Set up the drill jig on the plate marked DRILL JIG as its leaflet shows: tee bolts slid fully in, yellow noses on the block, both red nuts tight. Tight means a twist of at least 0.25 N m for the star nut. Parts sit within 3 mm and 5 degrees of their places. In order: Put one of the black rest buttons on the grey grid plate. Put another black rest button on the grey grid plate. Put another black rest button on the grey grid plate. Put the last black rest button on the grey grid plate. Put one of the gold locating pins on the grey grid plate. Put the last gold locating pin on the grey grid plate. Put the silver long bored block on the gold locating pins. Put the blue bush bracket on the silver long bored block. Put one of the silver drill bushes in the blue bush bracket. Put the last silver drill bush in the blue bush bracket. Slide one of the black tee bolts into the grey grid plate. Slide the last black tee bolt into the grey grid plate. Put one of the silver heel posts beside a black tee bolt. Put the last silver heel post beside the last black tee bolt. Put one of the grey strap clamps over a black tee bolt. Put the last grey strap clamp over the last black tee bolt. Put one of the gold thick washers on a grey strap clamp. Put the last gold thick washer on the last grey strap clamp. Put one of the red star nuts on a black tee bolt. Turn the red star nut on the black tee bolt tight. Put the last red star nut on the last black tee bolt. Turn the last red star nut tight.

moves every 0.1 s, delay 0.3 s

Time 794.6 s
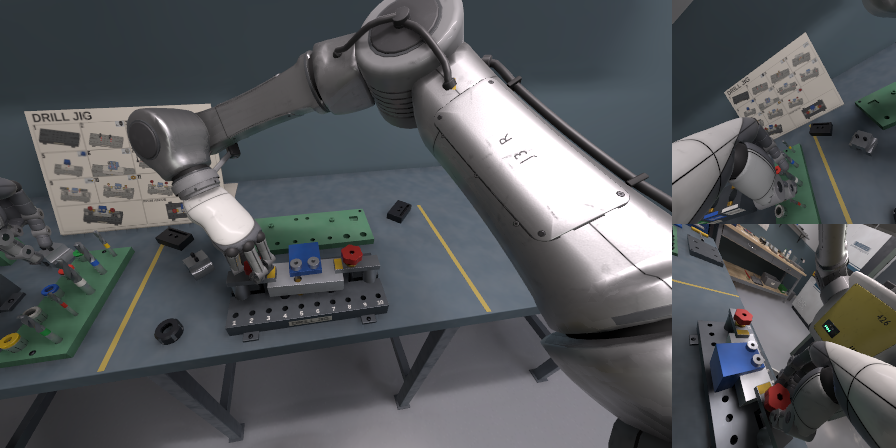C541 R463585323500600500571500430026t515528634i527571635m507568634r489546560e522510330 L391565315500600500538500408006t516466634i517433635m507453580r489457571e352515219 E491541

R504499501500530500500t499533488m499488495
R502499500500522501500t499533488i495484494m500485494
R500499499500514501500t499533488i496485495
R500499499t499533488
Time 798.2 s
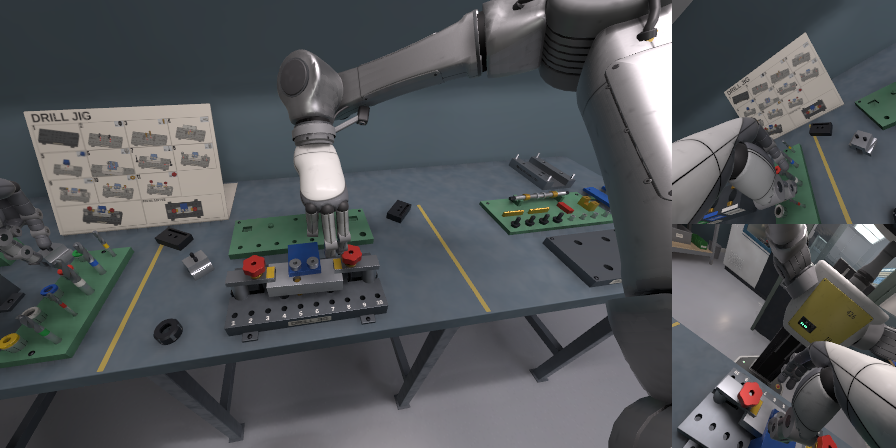C541 R500572330499600501517501401049t513518634i526583635m507583636r489543571e568500331 L390565314500600500538500408006t516466634i517433635m507453580r489457571e351515218 E491541

R556490509e539501484
R556491509e537501483
R555491510e534502483
R549494509e528503485
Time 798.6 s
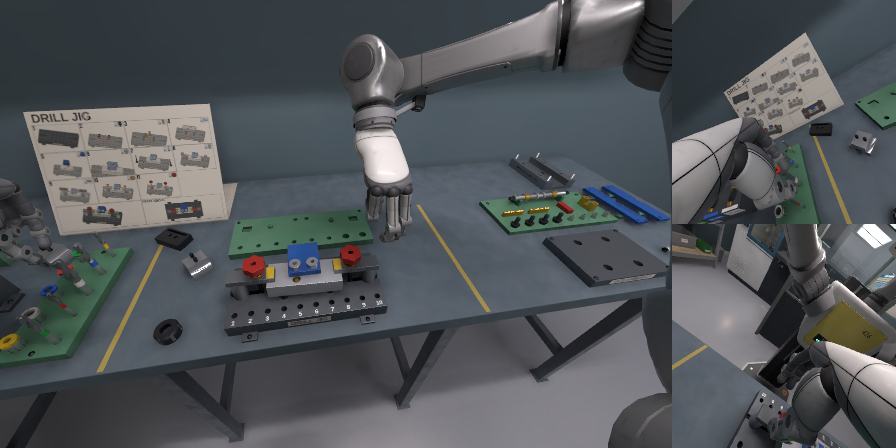C541 R526567336499600501517501401049t513518634i526583635m507583636r489543571e592499323 L390565314500600500538500408006t516466634i517433635m507453580r489457571e351515218 E491541

R539497506
R523498503
R509499501
hold
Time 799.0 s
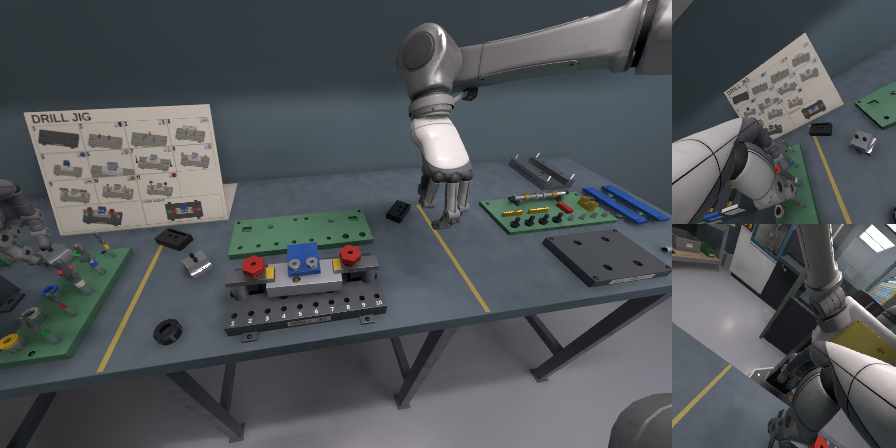C541 R546565339499600501517501401049t513518634i526583635m507583636r489543571e605500316 L390565314500600500538500408006t516466634i517433635m507453580r489457571e351515218 E491541

hold
hold
hold
hold
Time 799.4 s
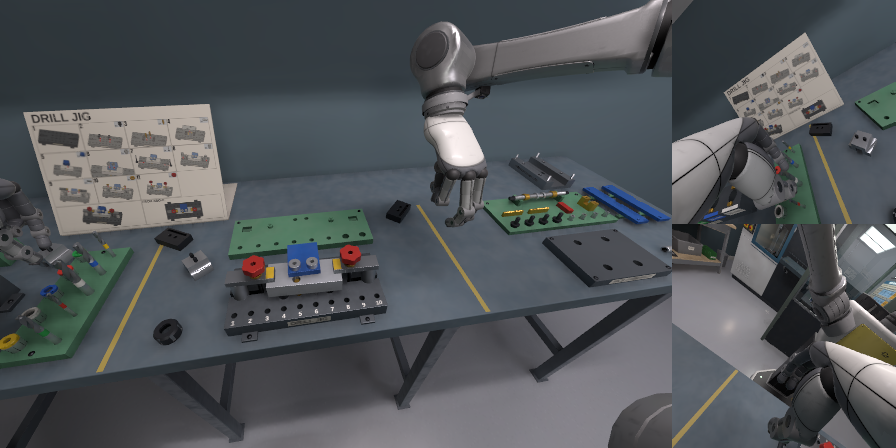C541 R548565340500600500517500401049t513518634i526583635m507583636r489543571e606500316 L390565314500600500538500408006t516466634i517433635m507453580r489457571e351515218 E491541

R500500499
hold
hold
hold
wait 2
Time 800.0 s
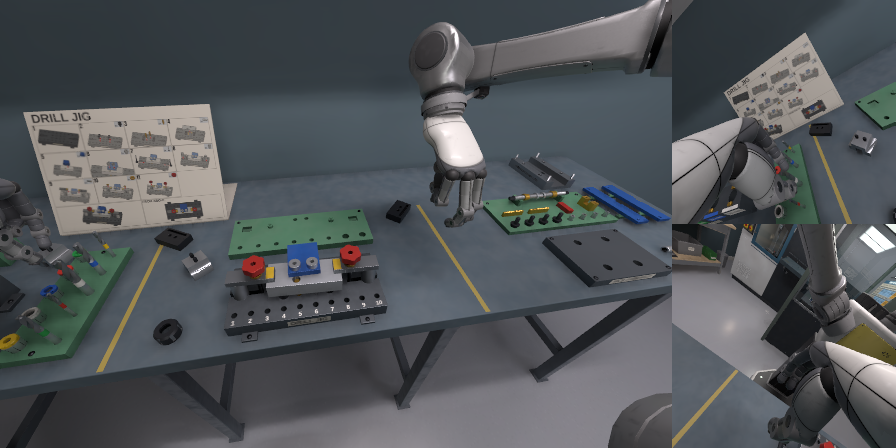C541 R548565340500600500517500401049t513518634i526583635m507583636r489543571e606500316 L390565314500600500538500408006t516466634i517433635m507453580r489457571e351515218 E491541

hold
hold
hold
hold
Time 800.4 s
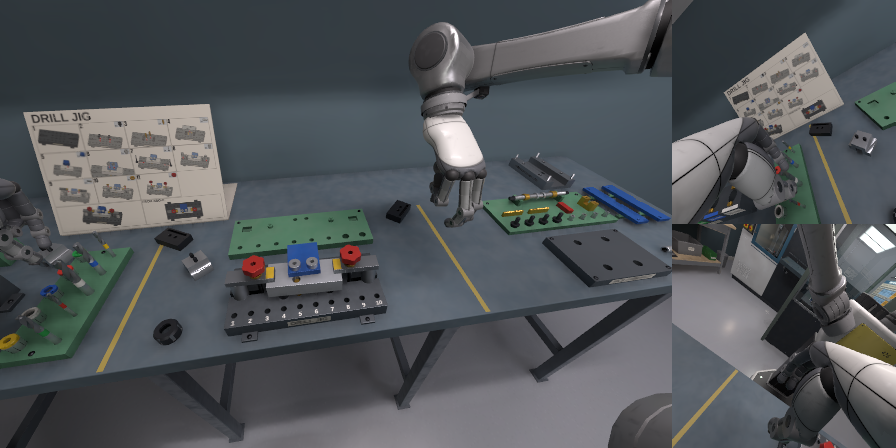C541 R548565340500600500517500401049t513518634i526583635m507583636r489543571e606500316 L390565314500600500538500408006t516466634i517433635m507453580r489457571e351515218 E491541

hold
hold
hold
hold
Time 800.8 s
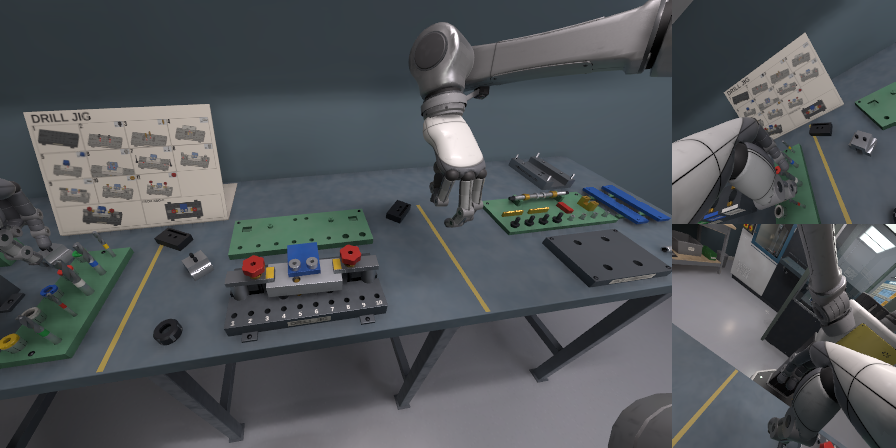C541 R548565340500600500517500401049t513518634i526583635m507583636r489543571e606500316 L390565314500600500538500408006t516466634i517433635m507453580r489457571e351515218 E491541

done
